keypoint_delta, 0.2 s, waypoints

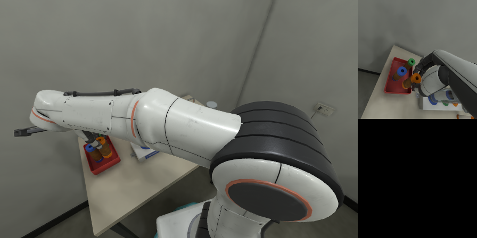R -340 455 366, 0 100 -1, -30 1 95, 29, tips 20 43 176, 34 94 178, 8 93 178, -15 61 80, -31 59 72. Camera 609, 0 67 75, 100 0 0

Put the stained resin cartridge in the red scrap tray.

R501520500496501514505501486t505537486i497479493m500482492r500500500l501499500
